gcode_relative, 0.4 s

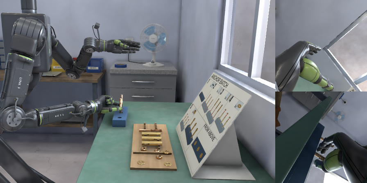R 414 -58 62, 100 -8 -6, 7 100 -3, 22, tips 15 28 124, 23 65 125, 7 66 125, -10 40 60, -21 39 54. L 505 75 355, 73 -67 -10, -68 -73 -5, 96, tips 15 12 123, 21 -106 124, 4 -106 125, -13 -107 122, -28 -104 102. Base. Camera 186 -1312 441, 24 94 -23, 97 -24 2

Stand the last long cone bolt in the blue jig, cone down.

T1 G91 G1 X-4.4 Y0.6 Z2.2 A0.0 B0.0 C0.0 S22.4
T1 M100 (ring) 0.1 -0.2 1.0
T1 M100 (little) -0.3 -0.2 2.4
